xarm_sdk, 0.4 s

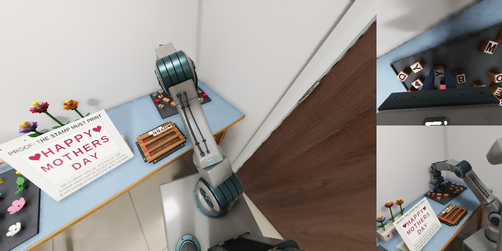R 667 55 29, 0 1 -100, -5 -100 -1, 23. Camera -4 129 531, 59 -18 -79, -28 -96 0
arm.set_servo_cartesian([666.7, 55.4, 28.7, -179.6, 0.0, -3.1])
arm.set_gripper_position(176)

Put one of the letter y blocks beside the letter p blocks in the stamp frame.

arm.set_servo_cartesian([666.9, 55.7, 52.6, -179.6, 0.0, -3.1])
arm.set_gripper_position(0)
